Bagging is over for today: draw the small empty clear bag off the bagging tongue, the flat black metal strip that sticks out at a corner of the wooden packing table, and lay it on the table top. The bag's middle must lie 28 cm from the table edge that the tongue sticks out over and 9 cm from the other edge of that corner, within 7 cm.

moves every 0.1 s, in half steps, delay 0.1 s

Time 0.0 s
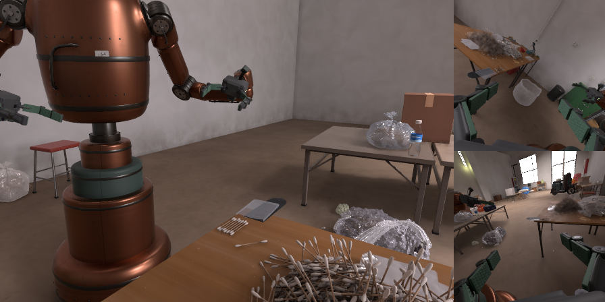C513 R369528467594532490492492401138e245510535 L495517524466530411408469525138e446508632

hold
Le510480520
Le527446544
Le543416566
Le554396571
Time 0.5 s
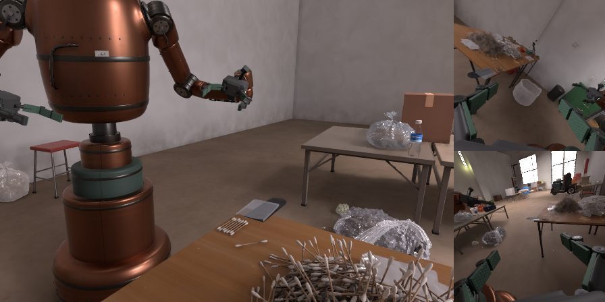C513 R369528467594532490492492401138e245510535 L495517524466530411408470525138e448506634

L500500500e559388566
Le561384558
Le562386547
Le564386537
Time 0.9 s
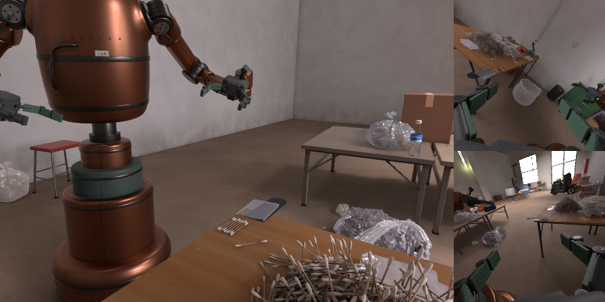C513 R369528467594532490492492401138e245510535 L495517524465530411408470525138e460484647

Le563390526
L500502500500498500460e563392517
L503514487503498489460e557422502
L505532466508498476460e551458490
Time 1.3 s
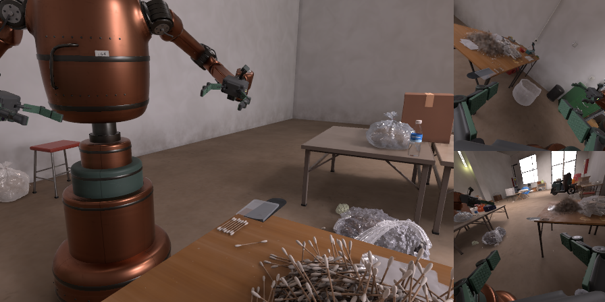C513 R369528467594532490492492401138e245510535 L495518524466531411408470525134e470467650

L507548444510498463460e549490477
L510556432513498455460
L510560427514498452460
L512560427515498450460
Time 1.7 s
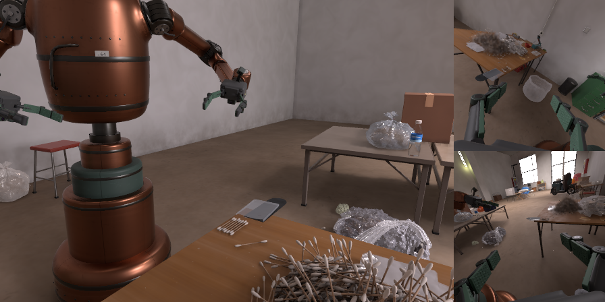C513 R369528467594532490492492401138e245510535 L496526514475543413403489523099e478467646

L511562425515498450460
L513562424515498450463
L513560424515500450500
L511558425515500450500
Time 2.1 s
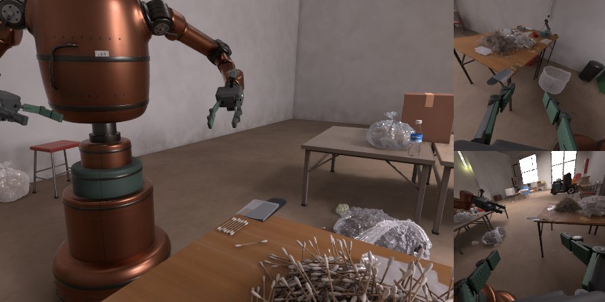C513 R369528467594532490492492401138e245510535 L498536502489555417404514523063e492466636

L509556426515500450500
L509554430514498452500e647404310
L514550435512498453500
L522548442512496453500
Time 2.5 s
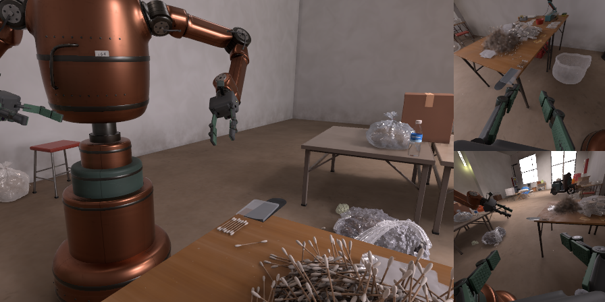C513 R369528467594532490492492401138e245510535 L498546489504561421410537524053e515454609

L525548444514496452500
L524552442516498453500
L519558436517498451500
L516562431517498451500
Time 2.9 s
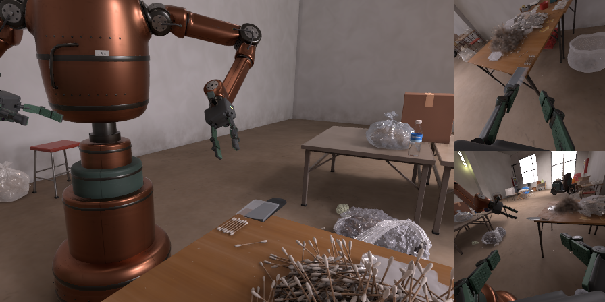C513 R369528467594532490492492401138e246510535 L502554479521563425422557526053e521459591

L514562427517498451500
L516562426517498451500
L516560426517498451500
L522558428517498451500
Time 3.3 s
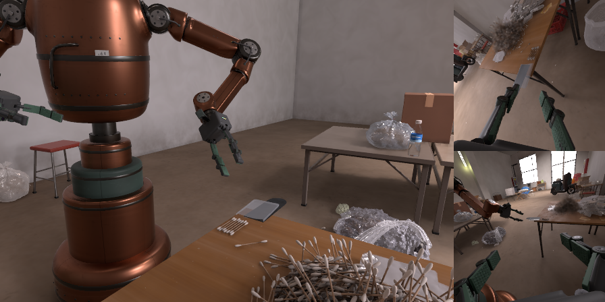C513 R369528467594532490492492401138e245510535 L505564468539561431440574531053e518478577

L524556429516498452500
L526548437513500455500
L525540449512500462500
L519524468508500476500
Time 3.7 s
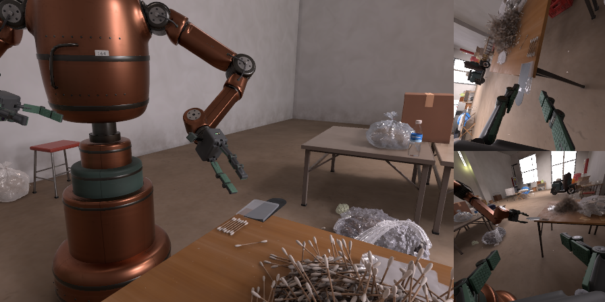C513 R369528467594532490492492401138e245510535 L509572457554554435460584537053e512491565

L511512483
hold
hold
hold
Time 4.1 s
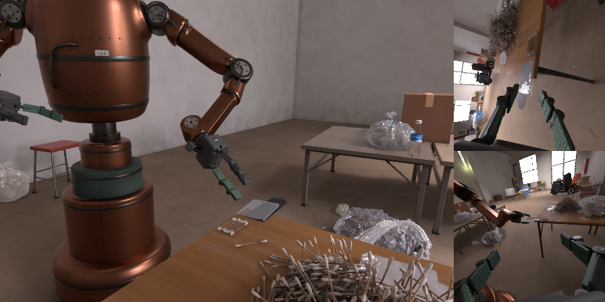C513 R369528467594532490492492401138e246510535 L511574455557552437465585538053e510494562

L514510488500500500495
L528522476
L542534463
L545538457
L541534461
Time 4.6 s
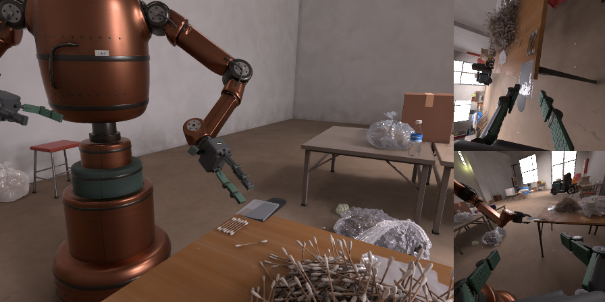C513 R369528467594532490492492401138e246510535 L515577451557552437465586538048e509496559

L531524468500500500460
L517506485500500500460
L504488495500500500460
L496476505500500500463
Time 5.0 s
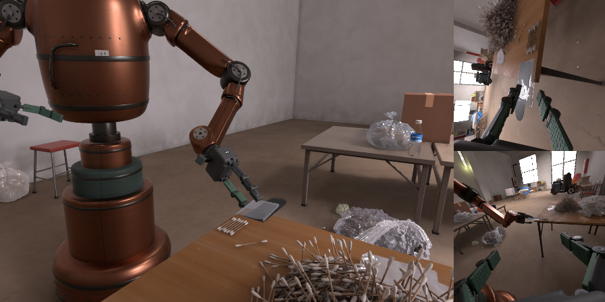C513 R369528467594532490492492401138e246510535 L520581447557552437465586538033e508496556

L493474508
L495480507
hold
hold
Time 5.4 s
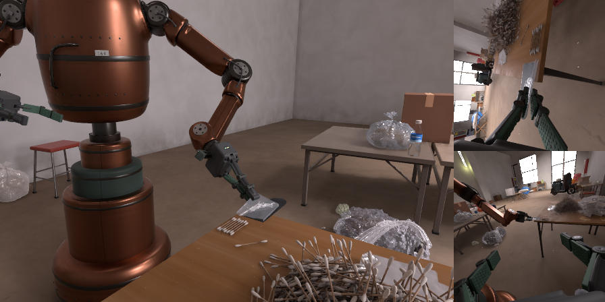C513 R369528467594532490492492401138e246510535 L519577448557552437465586538002e510495557

L500498500
hold
hold
hold
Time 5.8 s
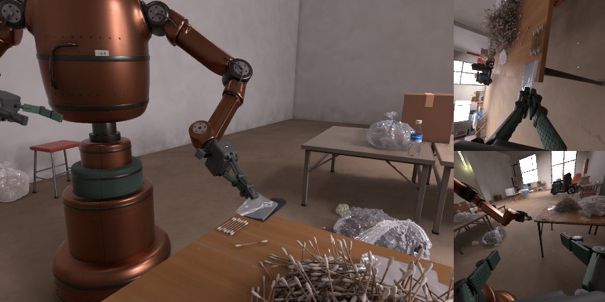C513 R369528467594532490492492401138e246510535 L519577448557552437465586538001e510495557

hold
L508500512
L516498528
L529498548
L538498561
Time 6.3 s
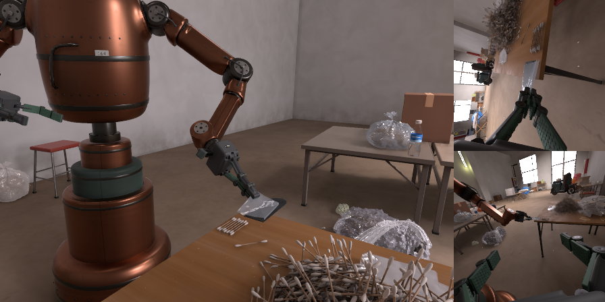C513 R369528467594532490492492401138e246510535 L521577451558552437465586538001e511493560

L549498578
L558498591
L566496607
L571496616
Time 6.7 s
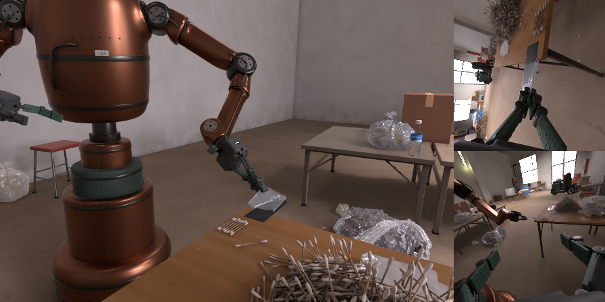C513 R369528467594532490492492401138e246510535 L530576465557552437465586538001e515486569

L575488619
L572476614
L555448589
L536424558
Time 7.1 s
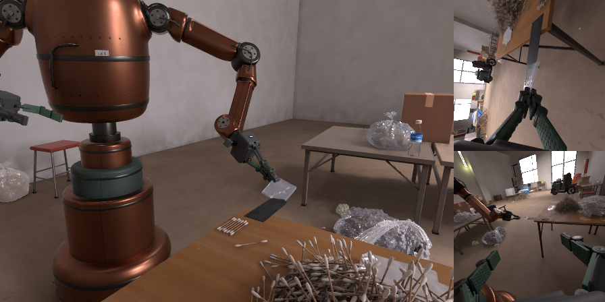C513 R369528467594532490492492401138e246510535 L541573483557552436465586538001e519473580

L517412529
L507418514
L503444505
hold
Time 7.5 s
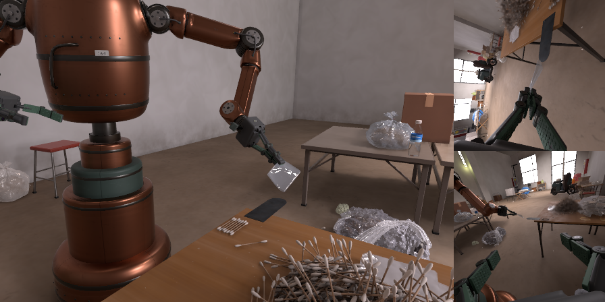C513 R369528467594532490492492401138e246510535 L543560486557552437465585538001e523459582

hold
hold
L500498500
L500498500
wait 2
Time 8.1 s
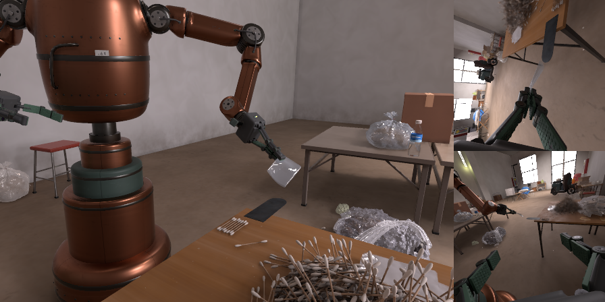C513 R369528467594532490492492401138e246510535 L543559486558552437465586538001e523458582

hold
L490490476
L481482449
L468474415
L459474393503502501500
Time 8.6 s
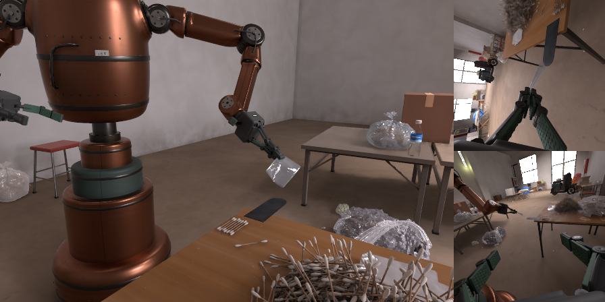C513 R369528467594532490492492401138e246510535 L541557480557552437465586538001e523460580

L450478377503504501500
L447482370503506501500
L444490365500506500500
L445494362500506500500
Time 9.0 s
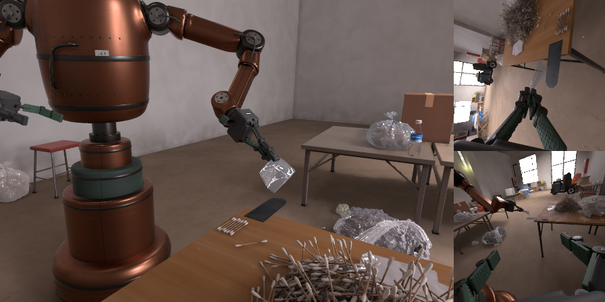C513 R369528467594532490492492401138e246510535 L533554460556553436466585540001e522468569

L445498362500506500500e476572414
L444498360501508502500e471566409
L443498363e471550396
L443498363501506502500e471530382
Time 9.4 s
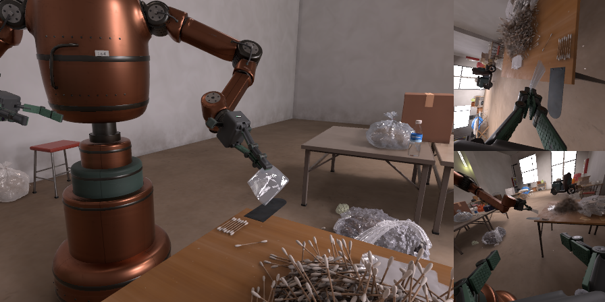C513 R369528467594532490492492401138e245510535 L525554438554553434467585541001e518479554

L443498363501506502500e472510371
L444498360501508502500e465506372
L445498362e460498370
L445498362501508502500e455488368
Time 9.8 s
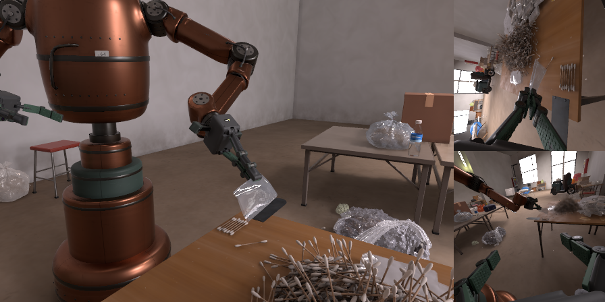C513 R369528467594532490492492401138e245510535 L516554416551553433468585543001e513481534

L445496362e447488370
L445496362503506501500e438484370
L445498362503506501500e427488376
L445498362503506501500e419484377
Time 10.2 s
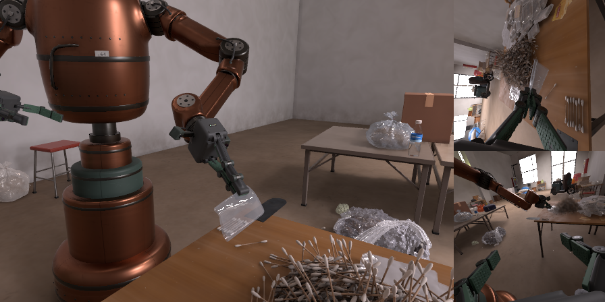C513 R369528467594532490492492401138e245510535 L508554396549554432469584544001e506480518

L445498362501508502500e407488381
L444500365e396496389
L448506376500506500500e387500398
L452514394e382510415
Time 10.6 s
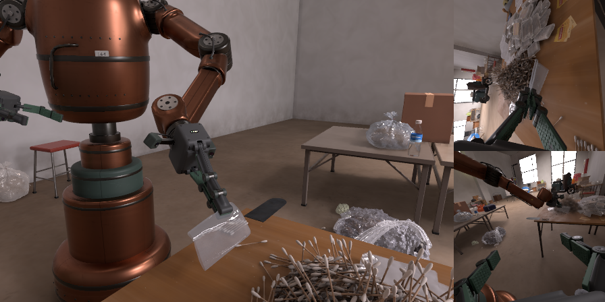C513 R369528467594532490492492401138e245510535 L499555372546555430470584546001e487479495

L463528436
L473544482
L482568534
L490584568
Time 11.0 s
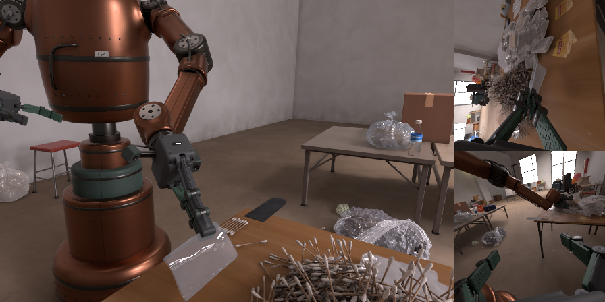C513 R369528467594532490492492401138e245510535 L494561365546554430471584546001e476483489

L491586579
L494576575
L494558559
L498544544
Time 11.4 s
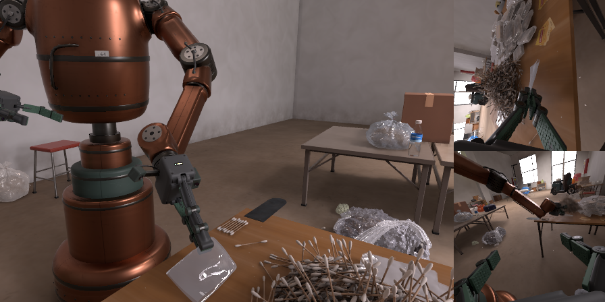C513 R369528467594532490492492401138e245510535 L492573377546554430471584546001e479489495

L499526528
hold
hold
hold
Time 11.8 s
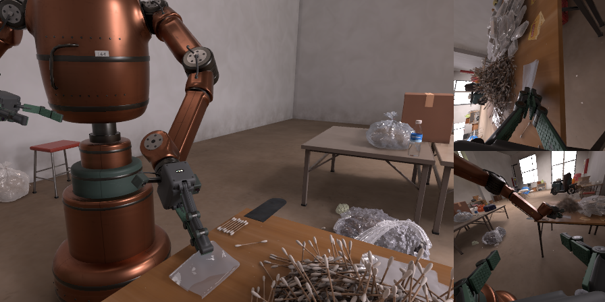C513 R369528467594532490492492401138e245510535 L492576380546554430471584546001e480490497

hold
L502498499500500500515
L503494496
L504490494
L503490496
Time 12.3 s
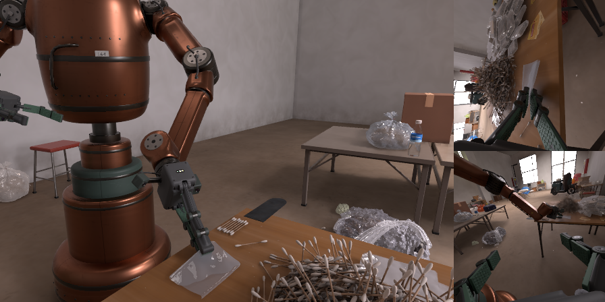C513 R369528467594532490492492401138e245510535 L492576380546554430471584546009e480490497

L495492507
L485494523
L474496541
L464496557500500500540
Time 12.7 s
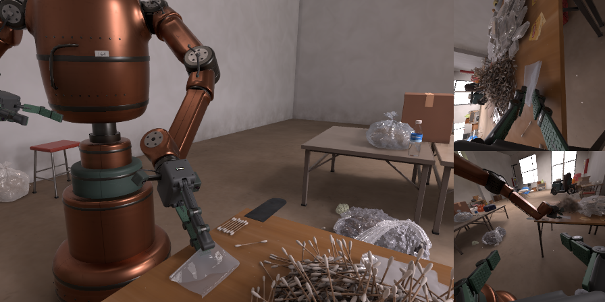C513 R369528467594532490492492401138e245510535 L491575382546554430471584546017e483489498

L453482571500500500540
L451464579500500500540
L450444577500500500539
L454432573
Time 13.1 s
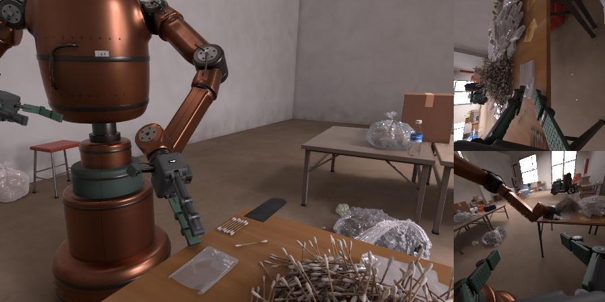C513 R369528467594532490492492401138e245510535 L484572393545555430471584546033e491485503

L461432560
L468440548
L480458531
hold
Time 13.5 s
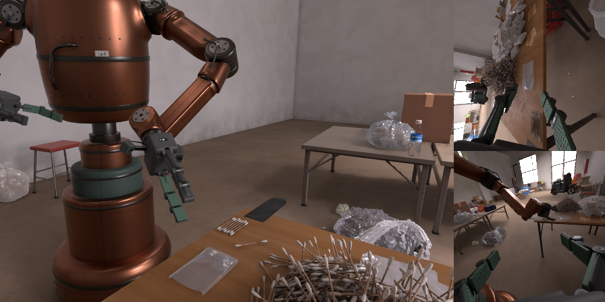C513 R369528467594532490492492401138e245510535 L478562402545555430470584546060e498480507

hold
hold
hold
hold
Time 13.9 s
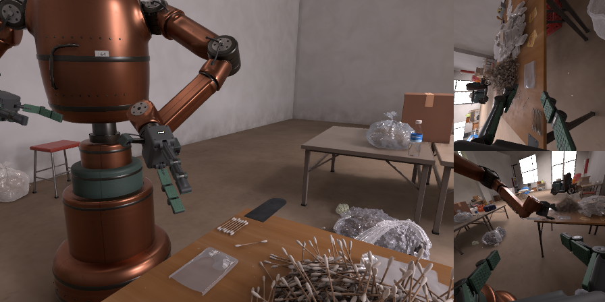C513 R369528467594532490492492401138e245510535 L477560404546555430471584546060e498480507

hold
hold
hold
hold
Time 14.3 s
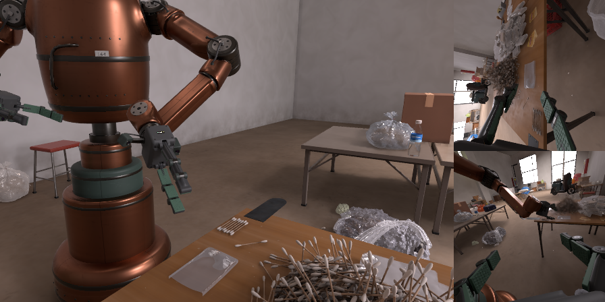C513 R369528467594532490492492401138e245510535 L477560404546555430471584546060e498480507

hold
hold
hold
hold
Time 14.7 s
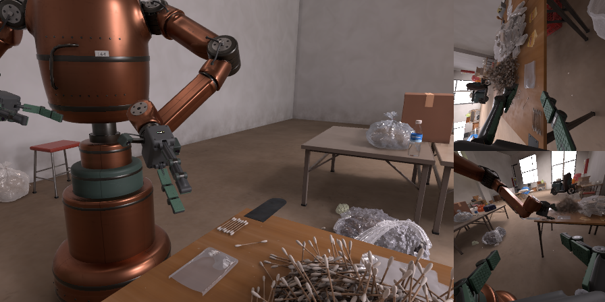C513 R369528467594532490492492401138e245510535 L477560404546555430471584546060e498480507

done
